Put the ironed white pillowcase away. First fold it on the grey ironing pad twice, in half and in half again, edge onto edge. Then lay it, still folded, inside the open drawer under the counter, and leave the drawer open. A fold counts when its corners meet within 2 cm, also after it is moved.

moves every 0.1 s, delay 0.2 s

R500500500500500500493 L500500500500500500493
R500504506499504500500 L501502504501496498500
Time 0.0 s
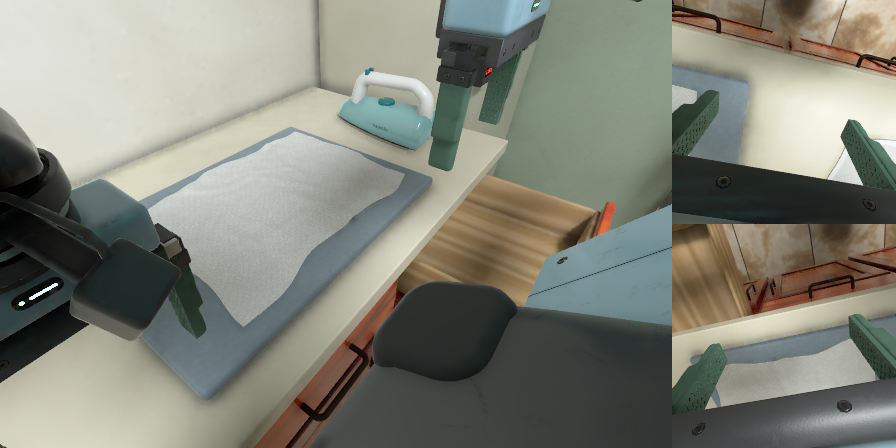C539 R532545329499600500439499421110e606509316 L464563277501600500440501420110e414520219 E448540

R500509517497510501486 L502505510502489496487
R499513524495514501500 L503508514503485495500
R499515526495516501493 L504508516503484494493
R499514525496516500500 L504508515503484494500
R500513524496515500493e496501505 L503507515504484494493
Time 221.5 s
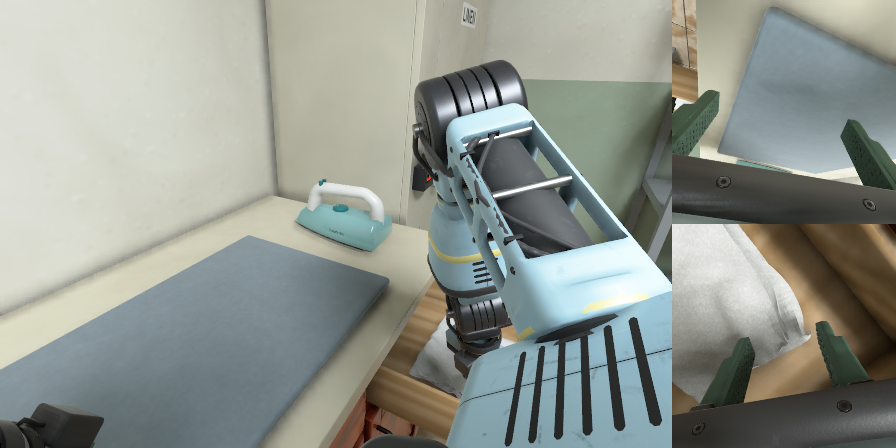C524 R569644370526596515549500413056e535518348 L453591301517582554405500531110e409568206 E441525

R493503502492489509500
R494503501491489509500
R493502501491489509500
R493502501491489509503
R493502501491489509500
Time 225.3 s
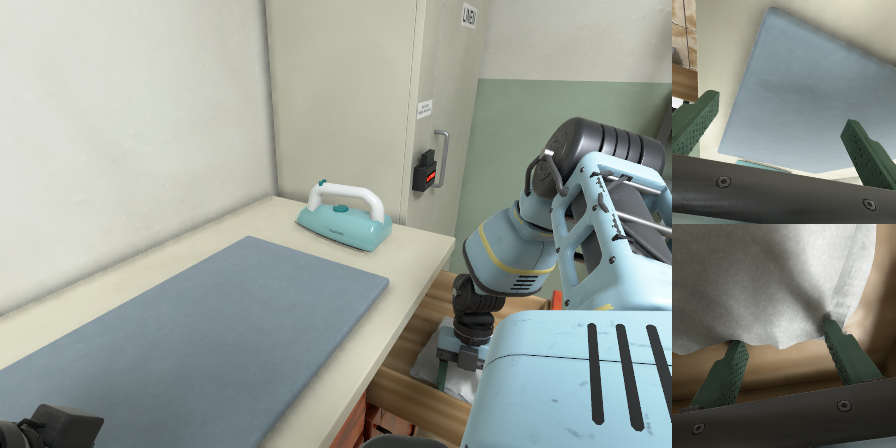C524 R560654371493597477591497458068e573533349 L453591301517582554405500531110e409568206 E441525

hold
R501501499500501500503
R501501499500501501505
R501501499
R501501499500501500503
R502501499
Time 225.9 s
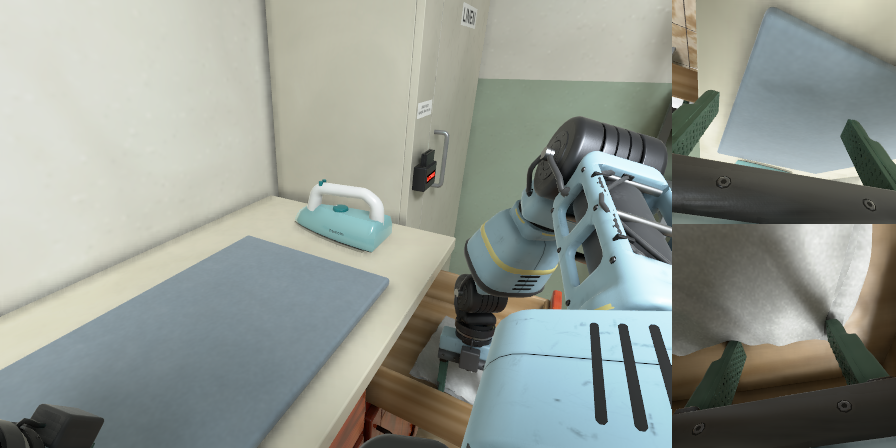C524 R561654371492597477590497457073e573532349 L453591301517582554405500531110e409568206 E441525

hold
R501501499
R501501499500501500504
R502501499
R501501499
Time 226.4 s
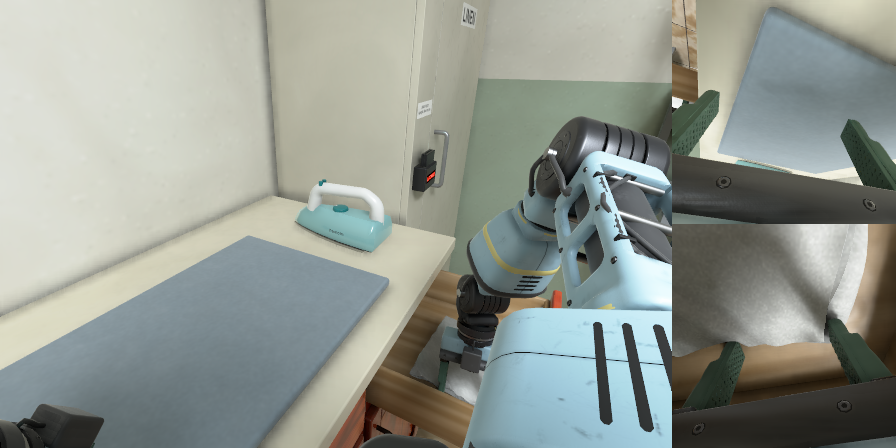C524 R561654370491597477590498457076e574532348 L453591301517582554405500531110e409568206 E441525

hold
hold
R501497499500499501500
R500493499500498501492
R499490500500497501500
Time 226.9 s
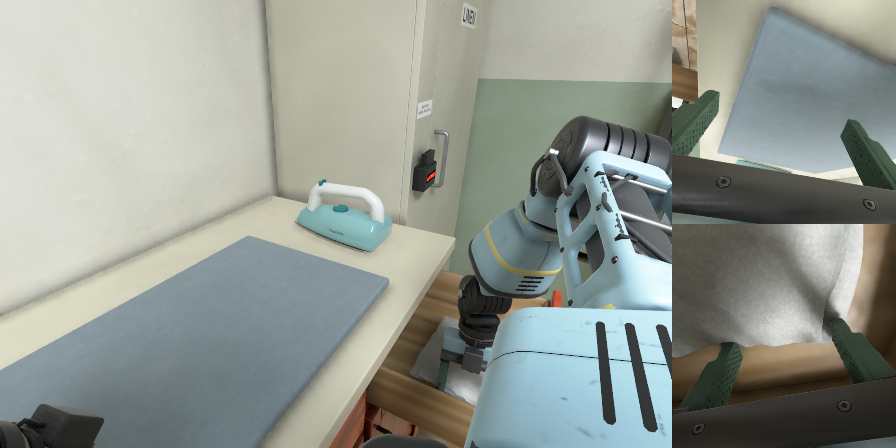C524 R562654370491597477590498456080e574532348 L453591301517582554405500531110e409568206 E441525

R497488501500497501482
R496487503500496501500
R495488504500496500500
R496493502
hold
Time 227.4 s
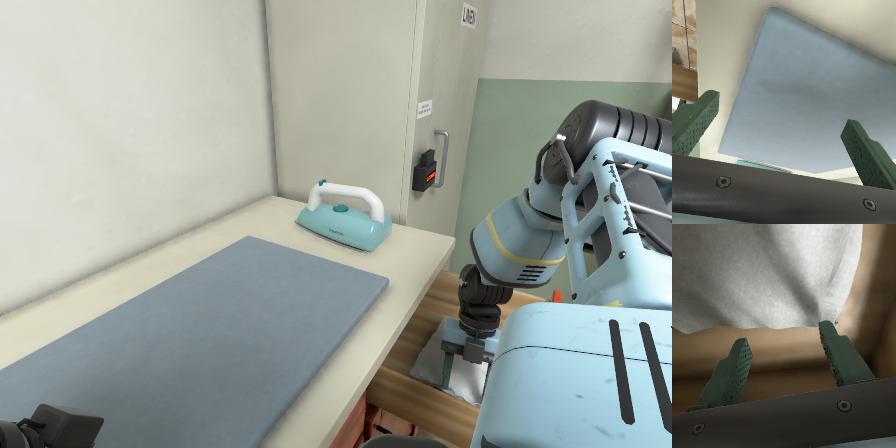C524 R560649370490597477592500461061e574528347 L453591301517582554405500531110e409568206 E441525

hold
hold
R499504500500499498500
R498509500499498496497
R498511500498498496500
R498511500498498496500
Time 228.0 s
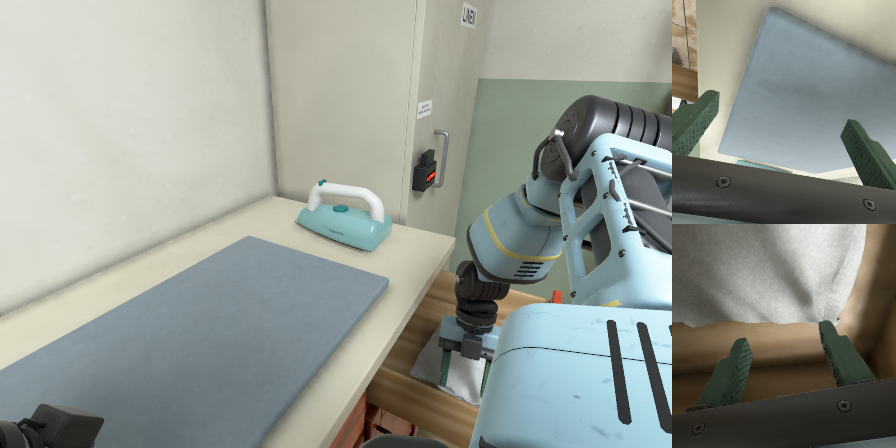C524 R560648371492597477593499463061e572527347 L453591301517582554405500531110e408568206 E441525

R499509500
R500507499500501500500
R500506500501502502500
R500505501501502502503
R501504500
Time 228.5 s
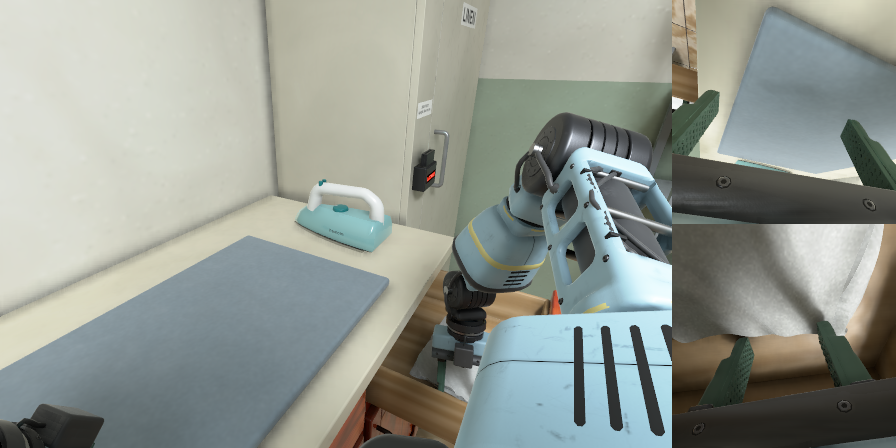C524 R559653370497597474593493465058e570532349 L453591301517582554405500531110e409568206 E441525

R501502500501501501504
R501500499
R502500499500501500500
R502501499
R501501499500501500505
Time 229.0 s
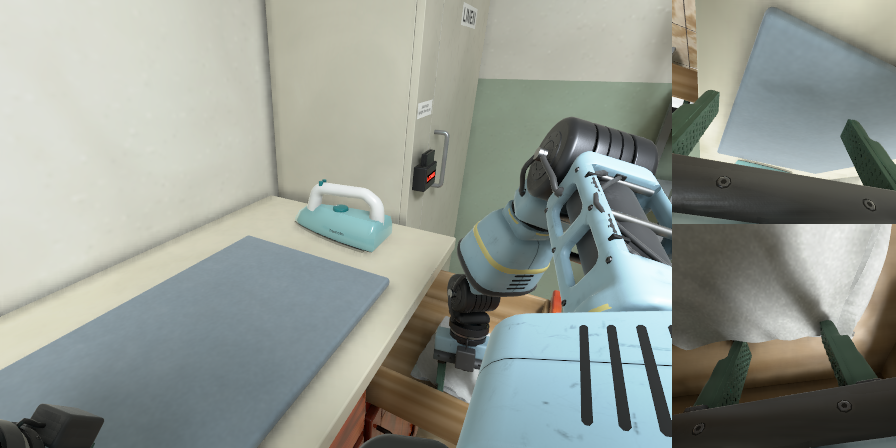C524 R559654371495597476593496463063e572532349 L453591301517582554405500531110e409568206 E441525

R501501499500501501500
hold
hold
hold
R501499499502500504500
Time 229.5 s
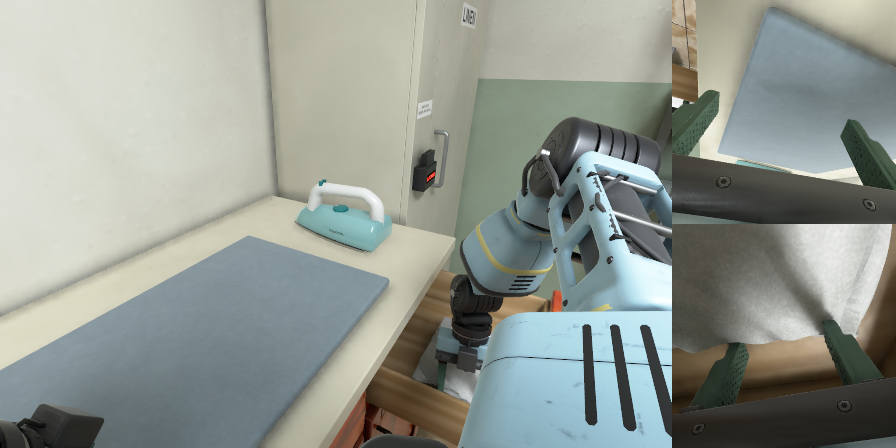C524 R560654370494597476592496461068e572533349 L453591301517582554405500531110e409568206 E441525

R501498499503501508496
R501499501503505506497
R501501502501508502500
R501502501498506496500
R500503501496502493503
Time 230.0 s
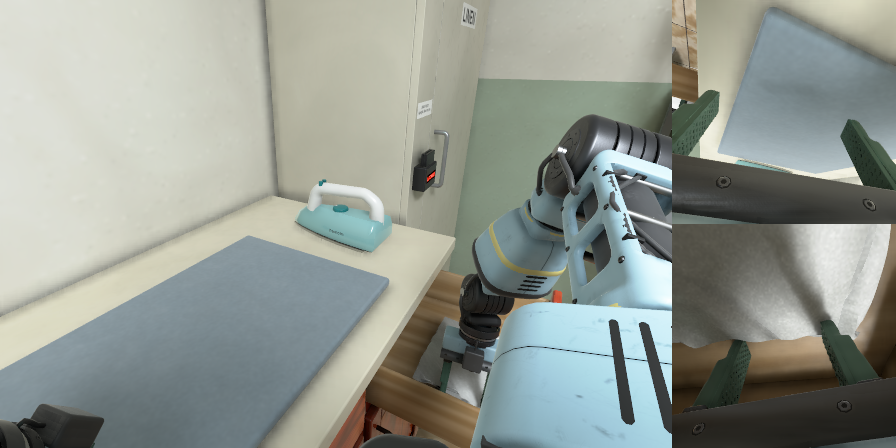C524 R560654370486597479591504459065e576532347 L453591301517582554405500531110e408568206 E441525

R500503500497501494500
R501501500
R501502499
R502502499500500500504
hold
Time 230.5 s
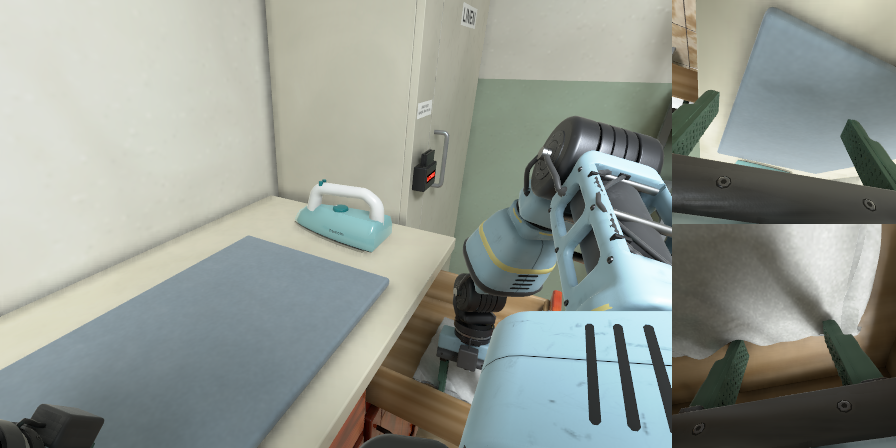C524 R560654371492597477588496453068e572532349 L453591301517582554405500531110e409568206 E441525

R501502499
hold
R502501499
hold
R501502499499500500503
hold
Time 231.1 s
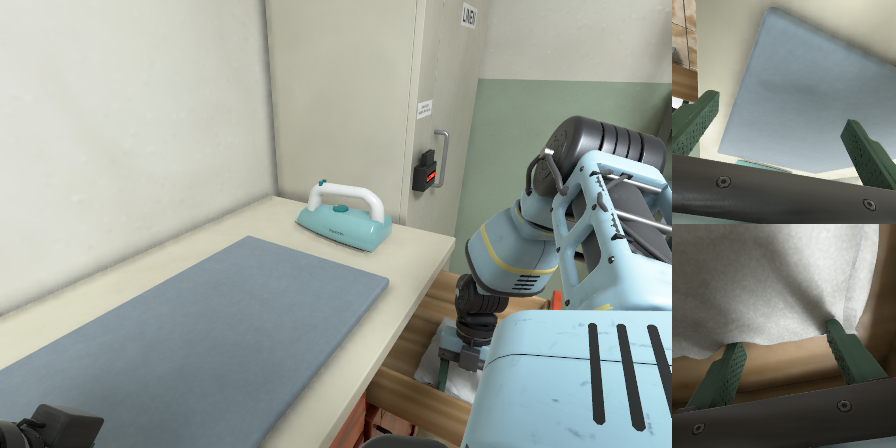C524 R561654370492597477588496453072e573532349 L453591301517582554405500531110e409568206 E441525

hold
hold
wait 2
R501501499500500500504
hold
R501502499
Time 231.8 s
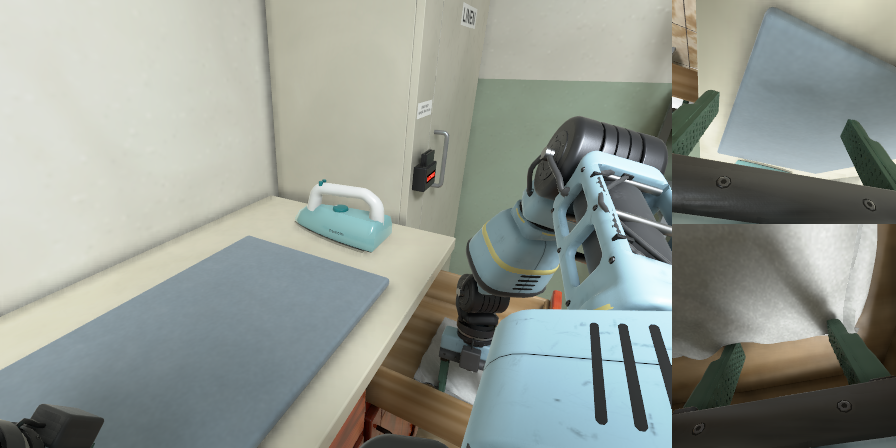C524 R561654370491597477588497453074e573532349 L453591301517582554405500531110e409568206 E441525

R501501499
R502501499500500500504
hold
R501501499
hold
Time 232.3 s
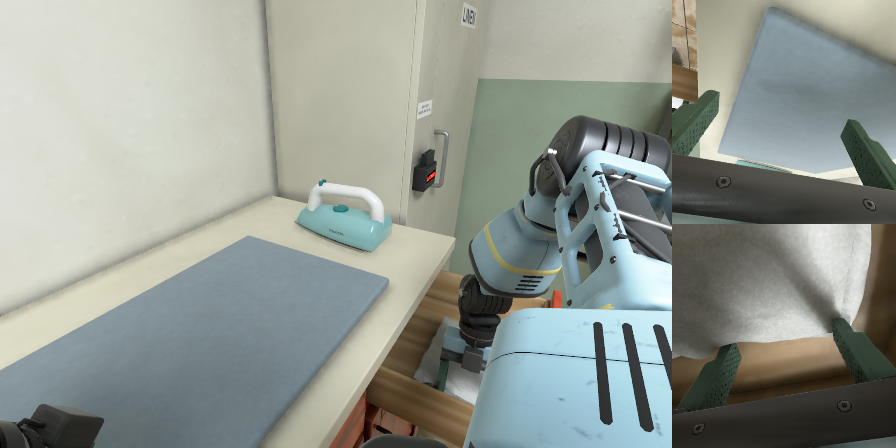C524 R562654370491597477588497453082e574532348 L453591301517582554405500531110e409568206 E441525

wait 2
R501498499500500500500
R501494499501498501497
R499491499501497502500
R497489500501498502493
R494488501500499501496
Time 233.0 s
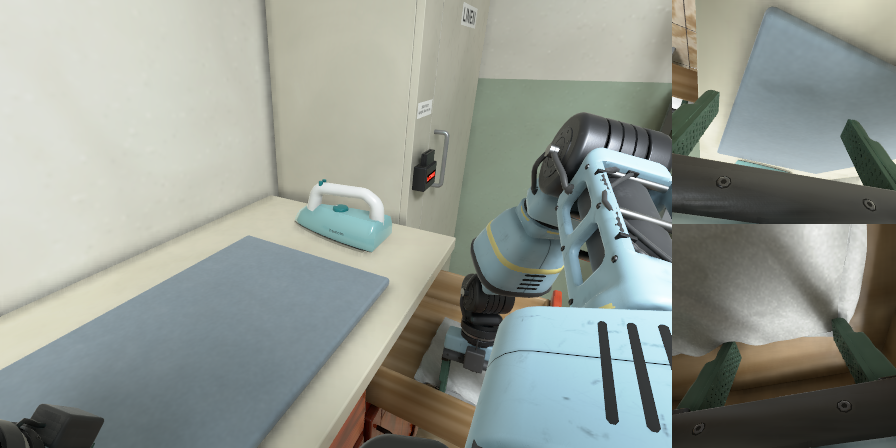C524 R562653369490597477589498454080e574531348 L453591301517582554405500531110e409568206 E441525

R491487501500499500497
R491487501
R492488502
R495493501
R498497500
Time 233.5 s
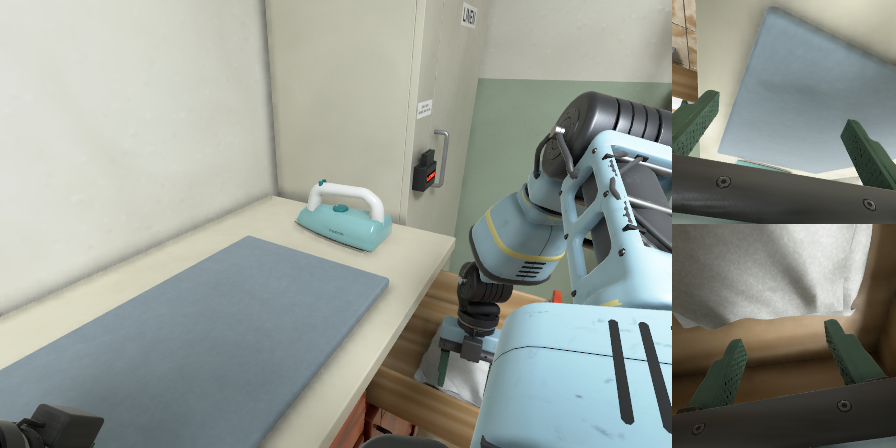C524 R559647370489597478590500456070e573525346 L453591301517582554405500531110e409568206 E441525

hold
hold
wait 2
R498500502500507501494
R496499504500515501488
R496498504500518500500
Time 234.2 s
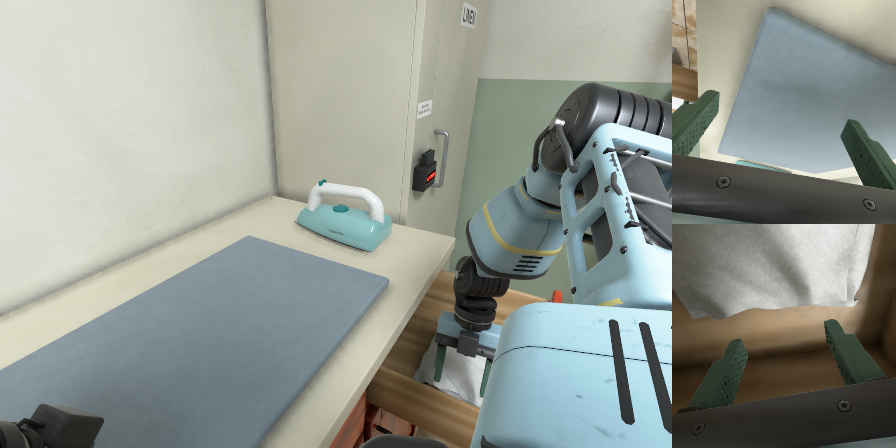C524 R558645370489597478590500456070e572523346 L453591301517582554405500531110e409568206 E441525

R496498504500518500494
R496499504500518501500
R495499504500518501494
R495498504500518501500
R496498505500518501494
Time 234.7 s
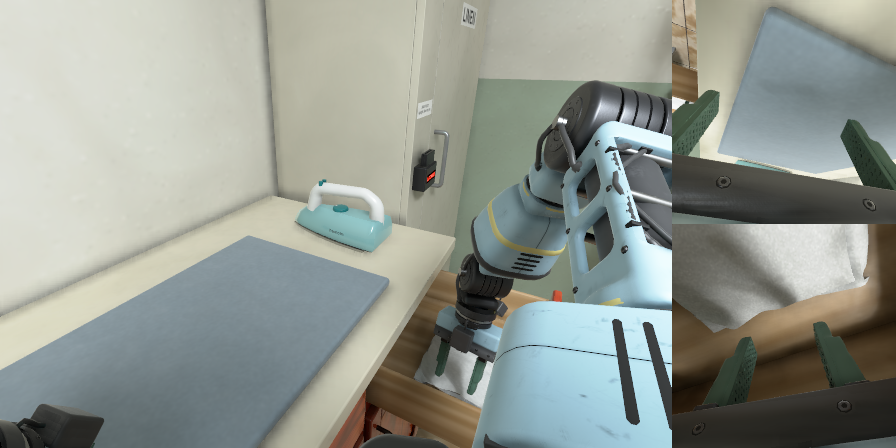C524 R555644372482597482572501431052e572523345 L453591301517582554405500531110e409568206 E441525

R496498505500517501500
R496498504500517501494
R496498504500518501500
R496498504499518501494
R496499505500518500500
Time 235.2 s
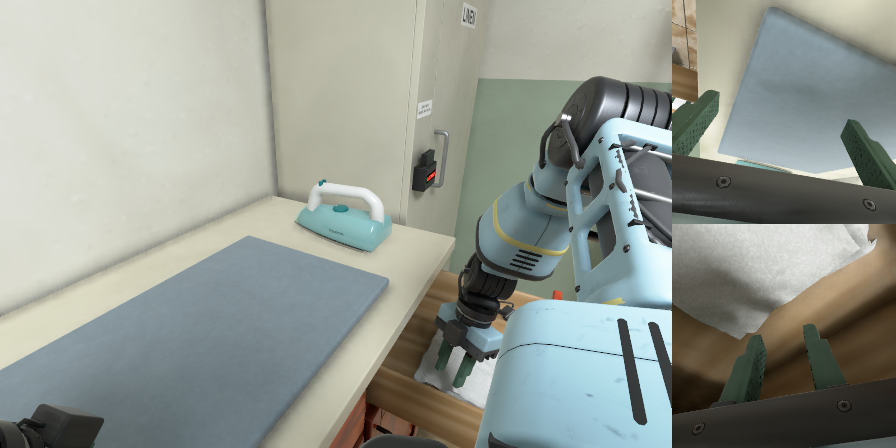C524 R553643374476596489546501411034e573522344 L453591301517582554405500531110e409568206 E441525

R496499505500518500494
R496499505500517501500
R497498504500517501494
R497499504500518501500
R496499505500518501494
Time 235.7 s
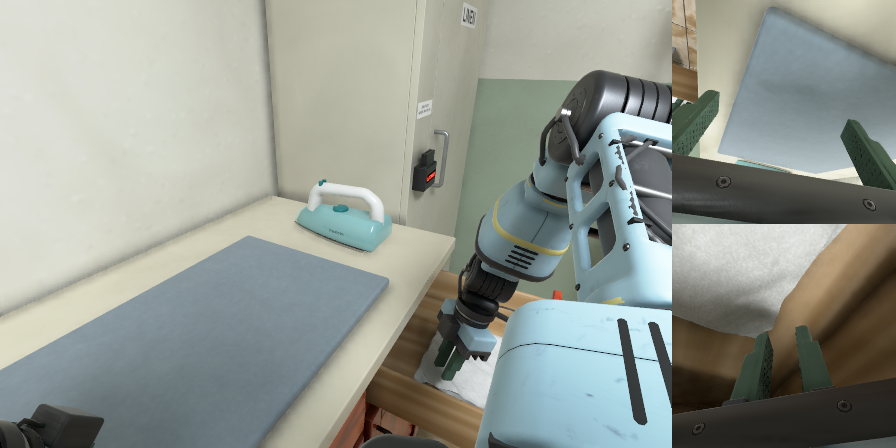C524 R551642377472596497513501401022e572520344 L453591301517582554405500531110e409568206 E441525

R496499504500518501500
R496499504500517501497
R497500504500517501500
R496501504500517501495
R491503506500514502500
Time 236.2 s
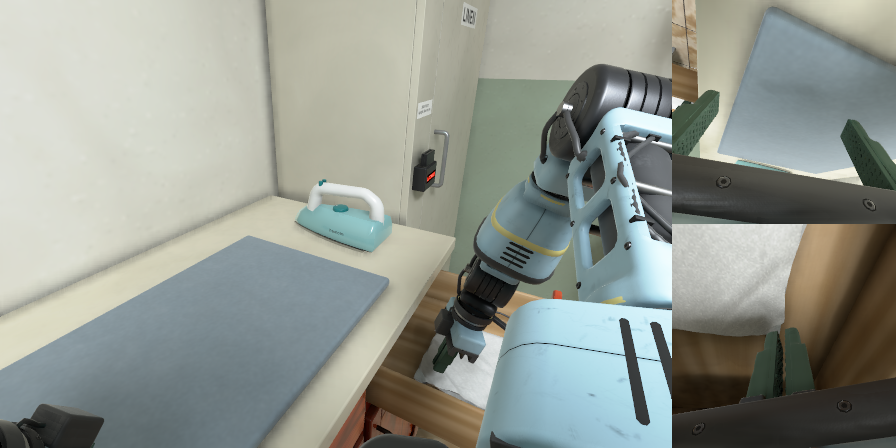C524 R549642379472596507480501402004e572519343 L453591301517582554405500531110e409568206 E441525

R485506509501509505500
R481511509503504507500
R480514509504501507500
R484516506502500505500
R491516503501500503500
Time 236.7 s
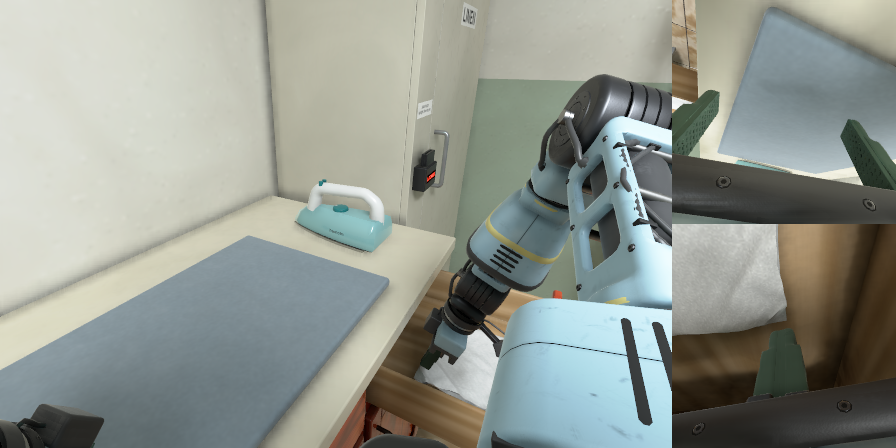C524 R543644383467593514460500409000e574523345 L453591301517582554405500531110e409568206 E441525

R497514501
R499512500
R500509501
R500507500
R502504499
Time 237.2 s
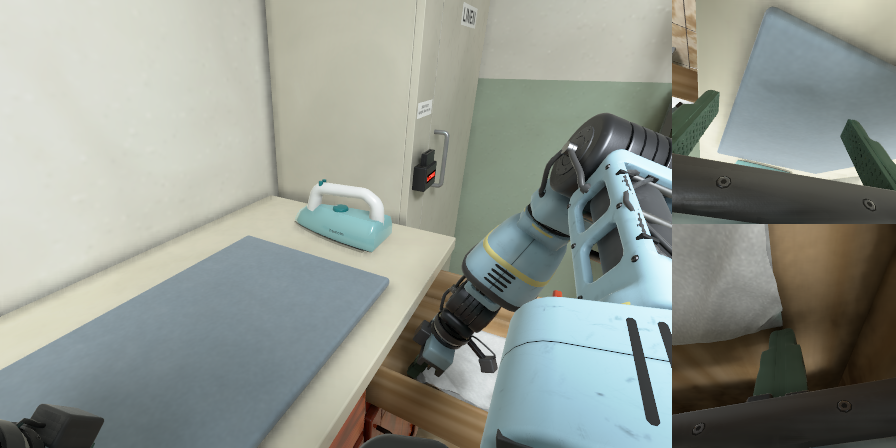C524 R538652384463591516459500409000e577532347 L453591301517582554405500531110e408568206 E441525

R504501498
R504500497
R504500497
R504501497
R504500497
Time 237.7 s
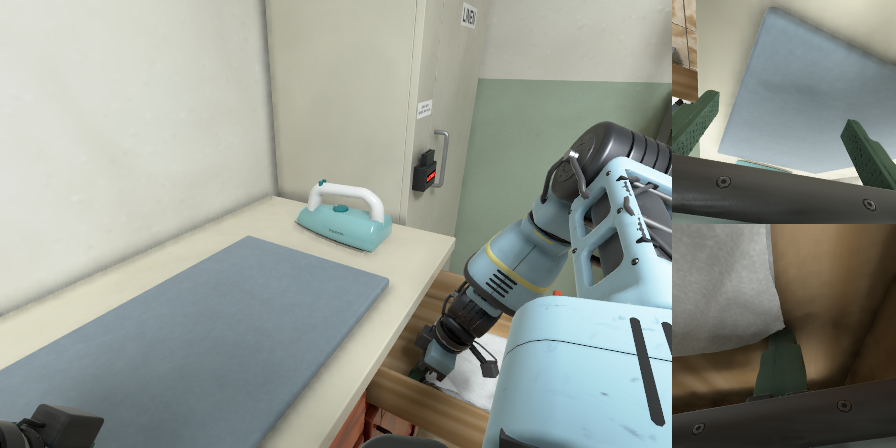C524 R540654384463591516460500409000e579534347 L453591301517582554405500531110e409568206 E441525

R504500497
R503500497
R502500499
R501500500
hold
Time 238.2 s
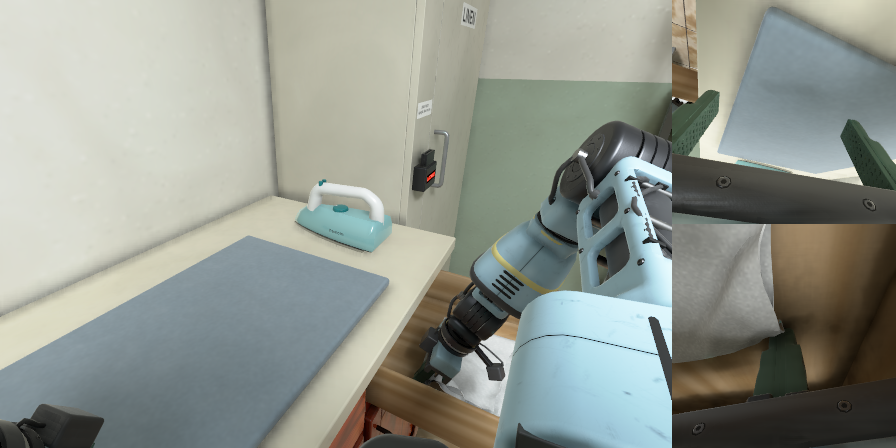C524 R542654382463591516460500409000e581534346 L453591301517582554405500531110e409568206 E441525

hold
R498500501
R496500503
R495500504
R495500503
R495500503
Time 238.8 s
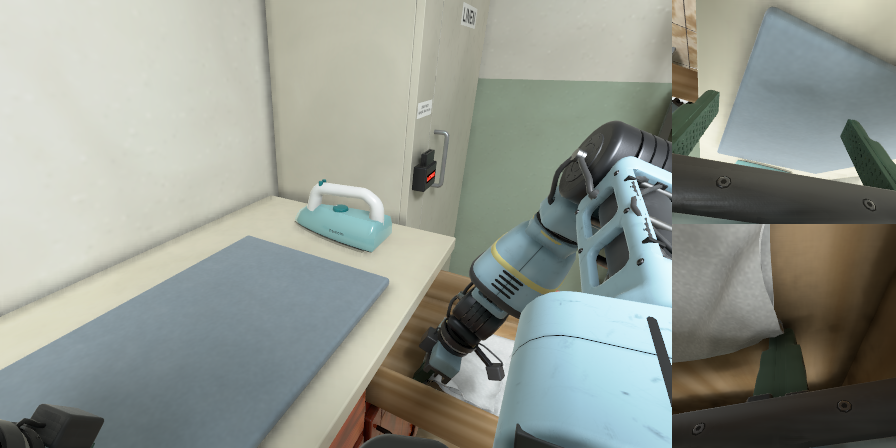C524 R541654383463591516460500409000e580534346 L453591301517582554405500531110e409568206 E441525

R495500503500500500510
R497497502
R499494502500500500512
R500493501
R500493501500500500503
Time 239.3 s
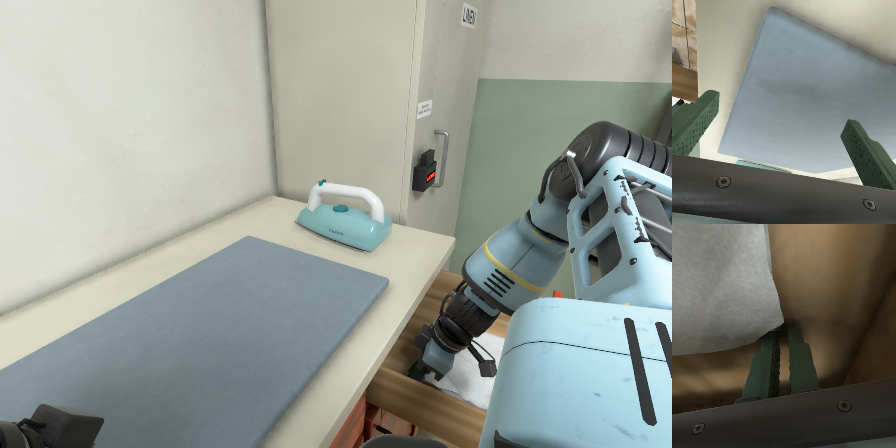C524 R539654384463591516459500409010e578534347 L453591301517582554405500531110e409568206 E441525

R501495503
R503497505
R503500506
R503503506
R502505504
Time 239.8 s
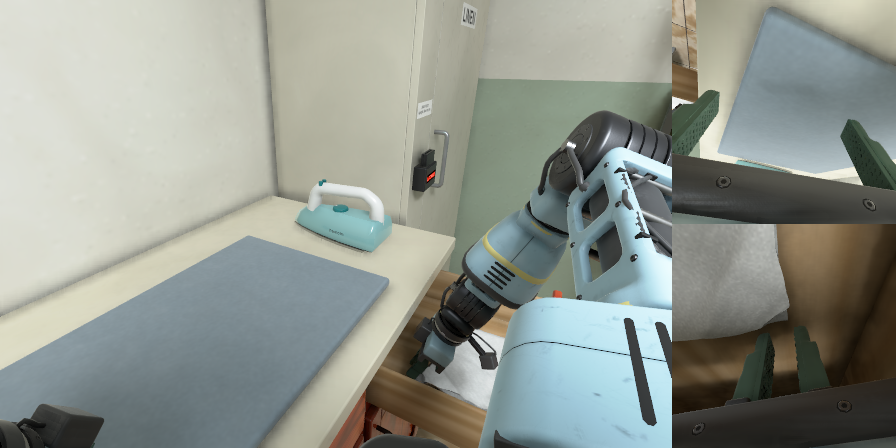C524 R539651386463591516459500409019e577531347 L453591301517582554405500531110e409568206 E441525

R502506501
R501507499
R501507499
hold
hold
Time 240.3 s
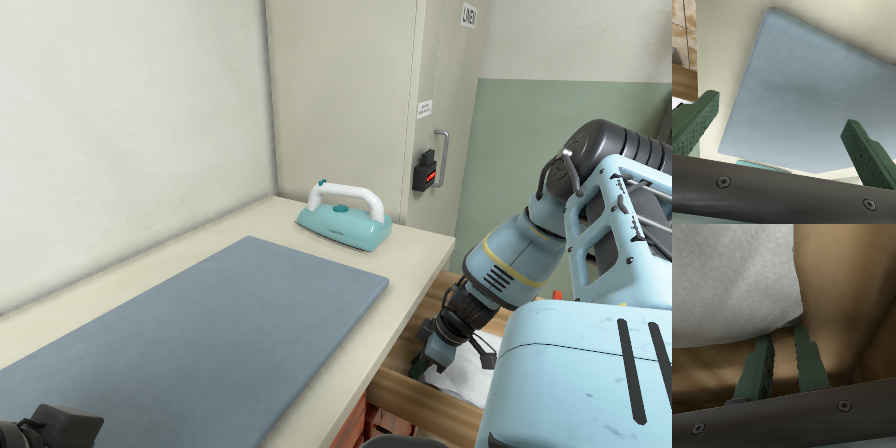C524 R540653387463591516459500409019e577534347 L453591301517582554405500531110e409568206 E441525

hold
R500501501500500500495
R501501502500500500490
R501500502
R501501502500500500497
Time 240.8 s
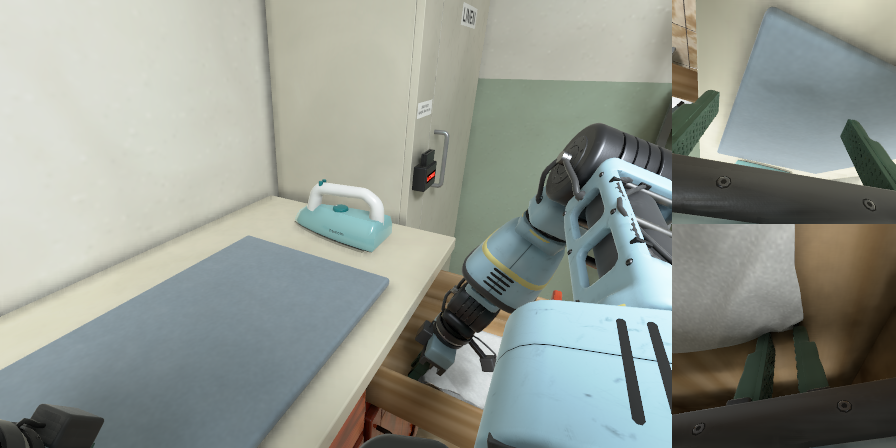C524 R540654387463591516459500409015e577535348 L453591301517582554405500531110e409568206 E441525

R501500502
R501500502
R501501503
hold
R500500501
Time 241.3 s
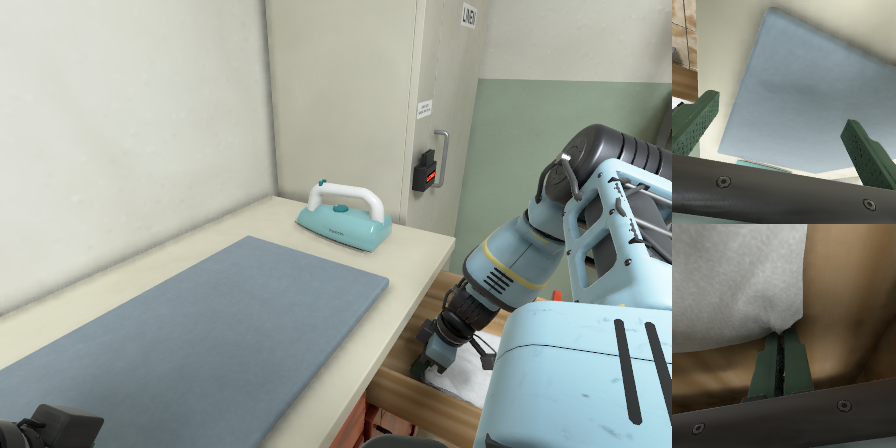C524 R541654388463591516459500409003e577535348 L453591301517582554405500531110e409568206 E441525

R500500501500500500495
hold
hold
hold
hold
